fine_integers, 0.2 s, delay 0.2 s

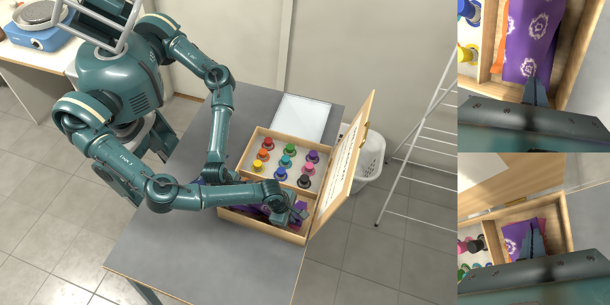R 666 -118 54, 33 21 -92, 1 -98 -22, 2. L 468 -119 55, 20 22 -95, 0 -97 -23, 2. Base. Camera 722 -656 1091, -27 55 -79, 92 39 -5
66561,-11846,5431,-28806,456,-4863,174,46774,-11910,5500,-28979,293,-2999,172,0,0,0

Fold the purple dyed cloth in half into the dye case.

66519,-12245,4952,-28683,483,-4858,21,46824,-12339,4974,-28817,313,-3079,0,-8,-7,0
